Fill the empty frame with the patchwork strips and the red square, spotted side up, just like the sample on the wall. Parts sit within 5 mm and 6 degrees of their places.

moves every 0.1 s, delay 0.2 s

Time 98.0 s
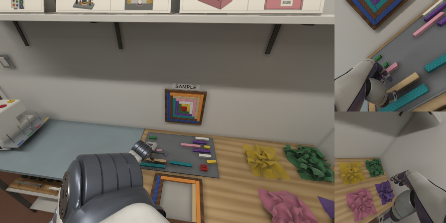C535 R609554309500600500586500551096t515488623i521606624m504606625r487607622l472604602e604534219 L479674384502600505485505401013t515473624i515433625m507456574r490460566l478461559e425628290

hold
hold
L500502500
L500505501
L500506501
L500506501
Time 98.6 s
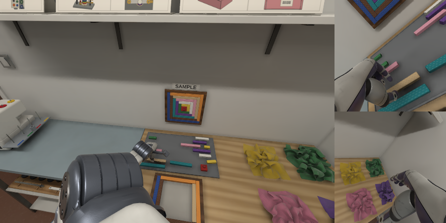C535 R609554309500600500586500551096t515488623i521606624m504606625r487607622l472604602e604534219 L478675384501600505486505401013t515473624i515433625m507456574r490460566l478461559e426629290

L500506501
L500506501
L500506500
L500504500
L500502500
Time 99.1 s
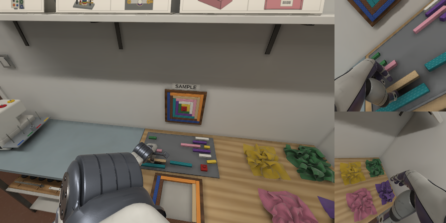C535 R609554309500600500586500551096t515488623i521606624m504606625r487607622l472604602e604534219 L478678385501600505486505401013t515473624i515433625m507456574r490460566l478461559e427629290

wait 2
Lt500495500i500504500
hold
Li500504500
Lt500501500i500501500
Lt501496499i501504499r500500499
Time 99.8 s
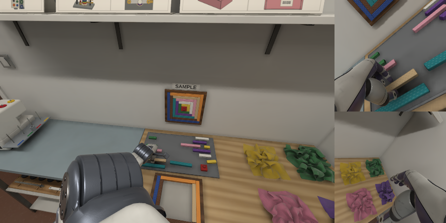C535 R609554309500600500586500551096t515488623i521606624m504606625r487607622l472604602e604534219 L478679385501600505486505401009t515470624i515436625m507456574r490460566l478461559e428630290

Lt501490497i501509497m500500497r500500497l501499498
Lt501487496i502512496
Lt501489497m500500497r500500497l501499497
L500496500m500500497r500500497
L500488500m500500497l500500498
